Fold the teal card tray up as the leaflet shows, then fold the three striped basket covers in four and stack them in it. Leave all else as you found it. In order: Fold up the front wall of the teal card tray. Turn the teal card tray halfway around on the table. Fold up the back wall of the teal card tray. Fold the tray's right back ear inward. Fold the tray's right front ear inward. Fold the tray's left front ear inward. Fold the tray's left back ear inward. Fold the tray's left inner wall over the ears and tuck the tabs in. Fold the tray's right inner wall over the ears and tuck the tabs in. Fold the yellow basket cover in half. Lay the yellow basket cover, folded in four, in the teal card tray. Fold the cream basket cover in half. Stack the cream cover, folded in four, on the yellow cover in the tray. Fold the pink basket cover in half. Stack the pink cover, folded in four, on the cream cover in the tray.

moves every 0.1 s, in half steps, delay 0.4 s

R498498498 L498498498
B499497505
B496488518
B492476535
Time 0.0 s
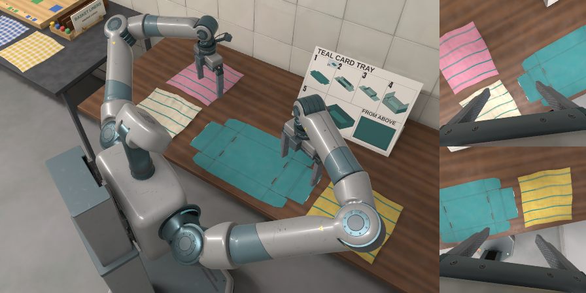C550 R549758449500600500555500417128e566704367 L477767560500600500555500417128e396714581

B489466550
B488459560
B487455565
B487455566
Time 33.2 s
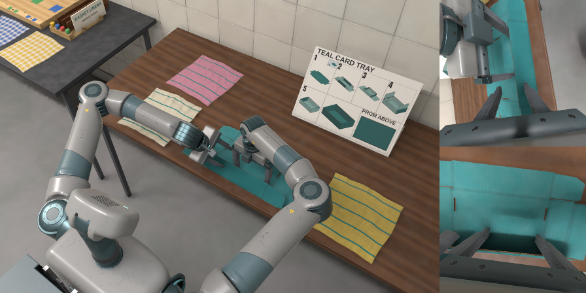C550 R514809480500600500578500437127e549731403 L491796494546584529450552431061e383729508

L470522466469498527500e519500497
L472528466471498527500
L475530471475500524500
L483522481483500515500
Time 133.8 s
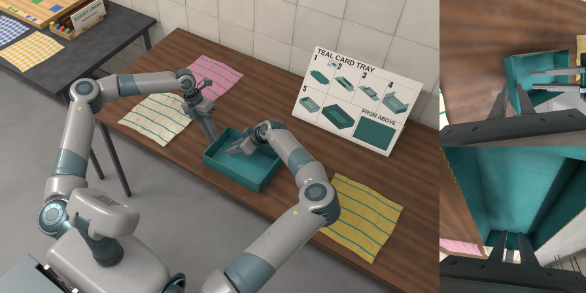C550 R496797504448577537442499419030e552729398 L480794515534591475573458446026e375726508

L501504496500500500500
hold
hold
hold
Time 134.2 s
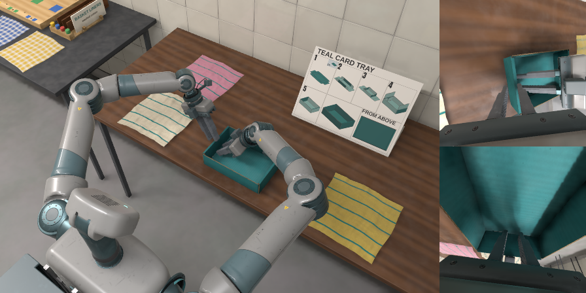C550 R487805510448577537442499419030e546734406 L480794516534591475573458446026e375726508

hold
R501496496
hold
R501496496
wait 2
R498498500 L500506498
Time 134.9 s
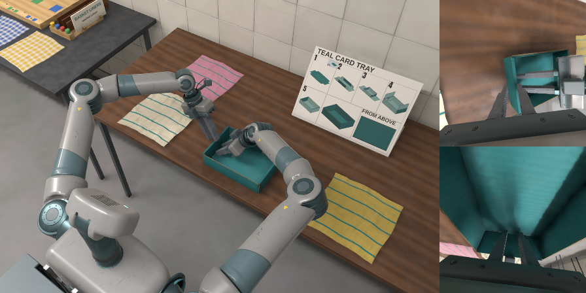C550 R486806511448577537441500419030e546734406 L480794516535590475573457447026e375727508

R496498501
R493498503
R493498505
R493498503 L501508496
R493498503
R494500501
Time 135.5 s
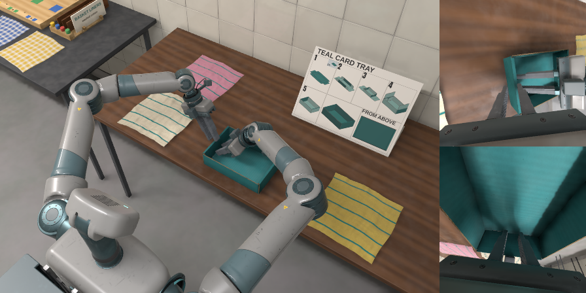C550 R486805511448577537441500419030e546734406 L480794516535590475573457447026e375727508

R493500503
hold
hold
R492498500
hold
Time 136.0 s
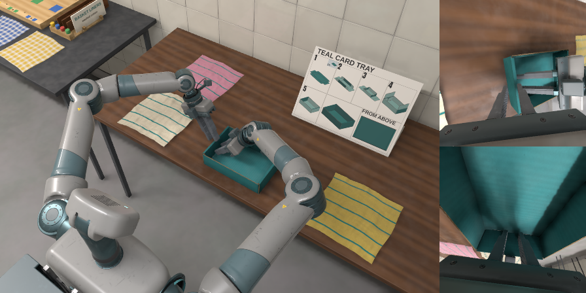C550 R485805512448577537441500419030e545734407 L480794516535590475573457447026e375727508

hold
hold
L501506496
L501504496
hold
L501504496
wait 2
L500504498
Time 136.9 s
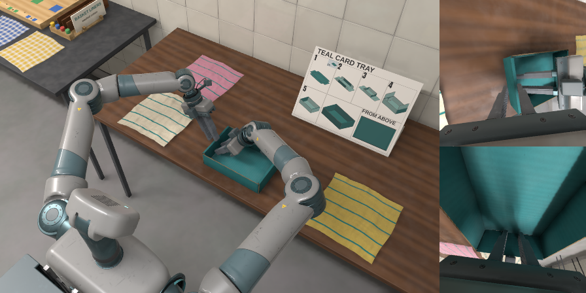C550 R485806512448577537441500419030e545734408 L480794516535590475573457447026e375727508

hold
R498498498 L498502498
L498504498
R498500500 L500506498
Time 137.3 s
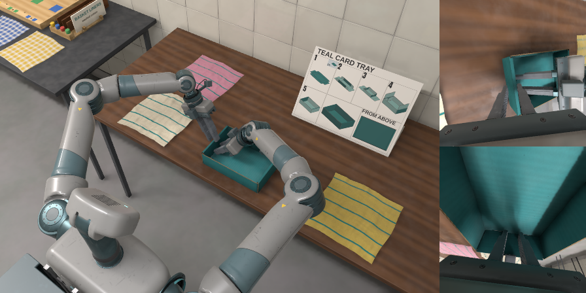C550 R484806513448577537441500419030e544734408 L480795516534591475573458447026e375727508

L500506498
R498500498
R498502498 L500504498
hold
R498502498
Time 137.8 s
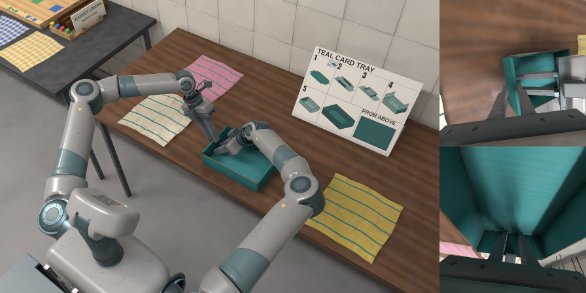C550 R484806513448577537441500419030e544734408 L480796516534591475573458446026e375727508

hold
hold
hold
L499498496
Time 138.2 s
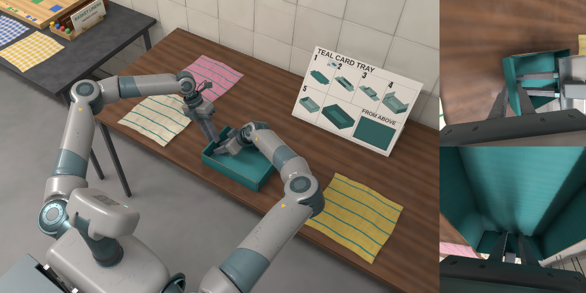C550 R484806513448577537441500419030e544734408 L480797516534591475573458446026e375728508

hold
L498492498
L500484498e509490498
L498476500502500502510
L494472501506500509500
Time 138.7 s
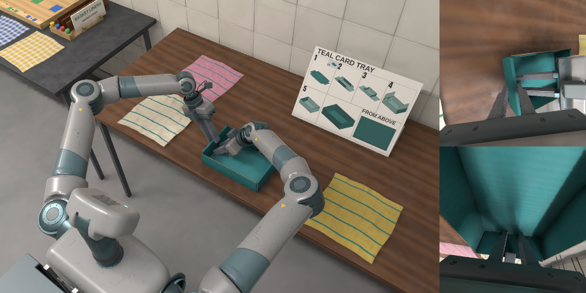C550 R483806513448577537441500419030e544734408 L480797515534591475573458446026e375728508

L487474506513500517522
L482480511518500524500
L476486518520500526518
L472490519519500528500
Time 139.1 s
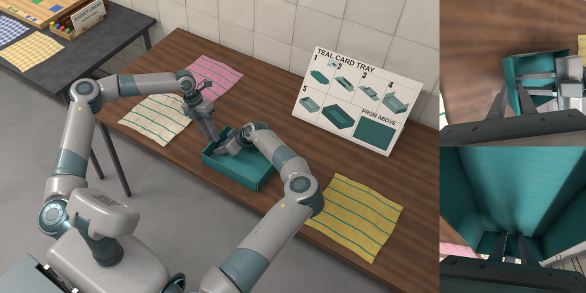C550 R483807513448577537441500419030e544735408 L479794516534591476573459446036e375726508

L470492519521500528516
L472492517521500528500
L475492516522500526514e544466484
L477494514518500524500e541472485
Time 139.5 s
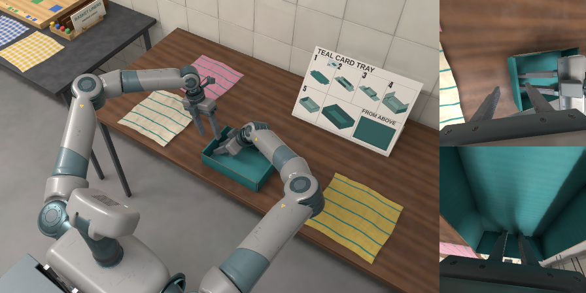C550 R483806513448577537441500419030e544734408 L477792518523596483577472443071e379720506

L482498511515500519500
L491502506510500512500
L496506501505500507500
L498508498
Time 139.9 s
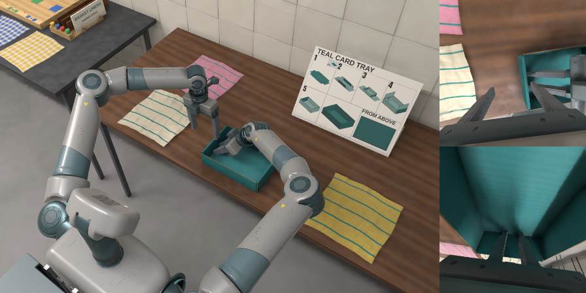C550 R483806513448577537441500419030e544734408 L471791522505600497581494441101e385714504

L498508498
L500506498
L500506498
hold
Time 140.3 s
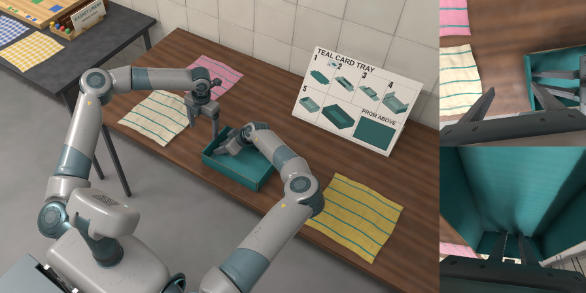C550 R484806513448577537441500419030e544734408 L470791523498600502581503441101e389711502

hold
hold
R498498500 L500506498
R496498501 L500508498
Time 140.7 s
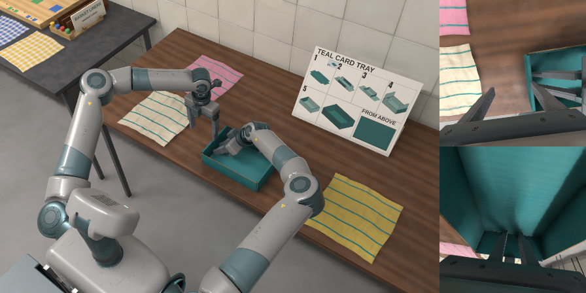C550 R483806513448577537441500419030e544734408 L470792523498600502581503441100e389711502

R496498501
R495498503 L500510498
R493498503 L500512498
L500514498
R493500503 L500516498
L500520498
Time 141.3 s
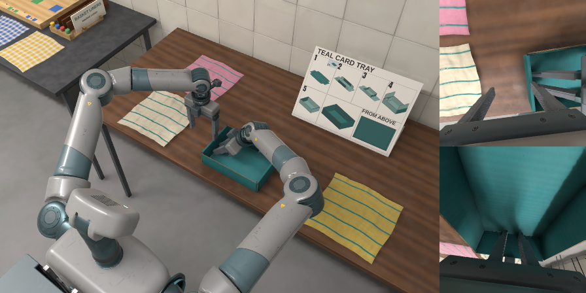C550 R483806513448577537441500419030e544735408 L470792523498600501581502441100e389712502

R493502505 L500522498
hold
R491502504 L498524498
hold
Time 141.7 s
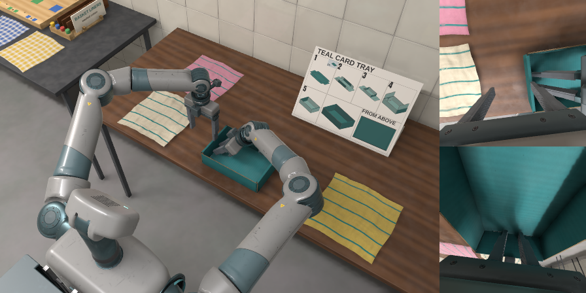C550 R483806513448577537441500419030e544734409 L470792523499600501581502441099e389712503

hold
hold
R494498501 L498518500
R498496500 L498514500
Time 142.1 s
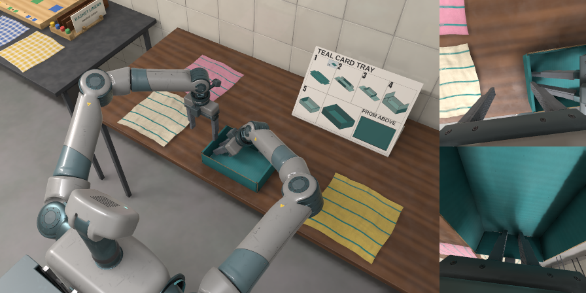C550 R483807513448577537441500419030e543735409 L470792523500600501581501441099e388713503

R500496498 L498508498
R502496498 L498504498
hold
R501496496
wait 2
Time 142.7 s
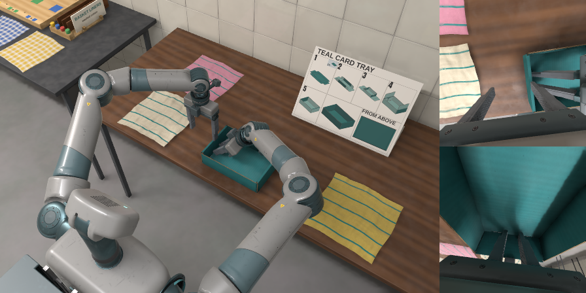C550 R483807513448577537441500419030e544735409 L470792523500600500581501441100e388713503

R500498498
hold
L500506498497500495500
L500506498490500486500
